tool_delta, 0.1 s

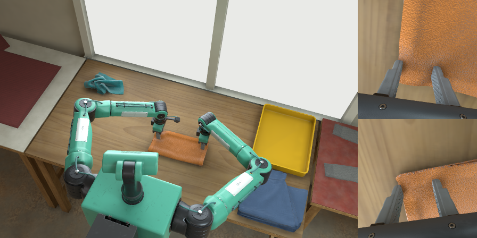R 189 1753 1121, 0 100 0, -28 0 -96, 44. L -49 1759 1186, -1 100 -1, -29 -1 -96, 43. Base. Camera 1780, 3 81 59, 100 -3 0

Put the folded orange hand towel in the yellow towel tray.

R500501504499500500498 L499501504500500500496 B500500500
